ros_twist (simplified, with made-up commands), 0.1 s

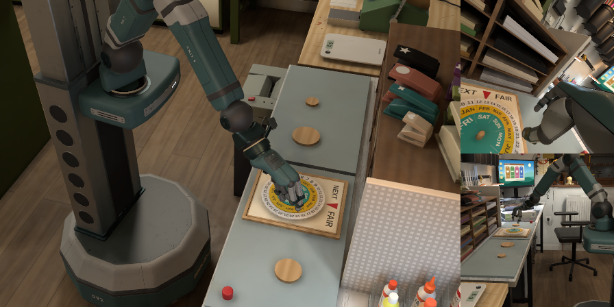R 642 -225 88, 27 -2 -96, 84 -48 25, 24, tips 15 18 124, 15 72 125, 6 43 74. Camera 853 -1060 1002, -30 68 -67, 92 40 0

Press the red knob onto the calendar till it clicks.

twist: {linear: {x: -0.042, y: -0.234, z: -0.004}, angular: {x: 0.21, y: 0.01, z: -0.58}}
gripper: {position: 0.021}
thumb: {thumb_x: -0.010, thumb_y: -0.063, thumb_z: 0.017}
index: {index_x: -0.010, index_y: 0.094, index_z: 0.017}
middle: {middle_x: 0.000, middle_y: 0.002, middle_z: 0.016}
